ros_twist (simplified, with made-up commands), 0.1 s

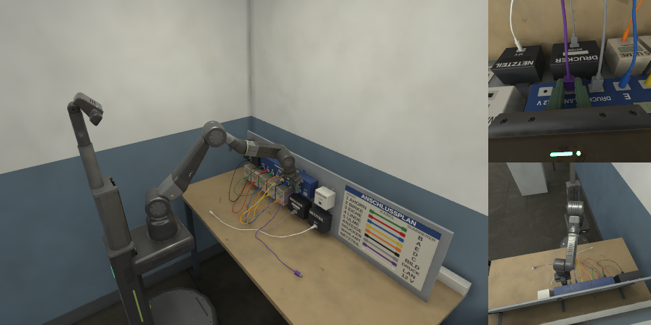R 719 -270 218, 37 -1 -93, 2 100 0, 16. Base. Camera -243 -1195 1053, 50 74 -45, 82 -57 -3

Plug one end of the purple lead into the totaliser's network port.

twist: {linear: {x: 0.024, y: 0.002, z: -0.003}, angular: {x: 0.00, y: 0.00, z: 0.00}}
gripper: {position: 0.000}
cmd_vel: {linear: {x: -0.003, y: 0.000}, angular: {z: 0.00}}
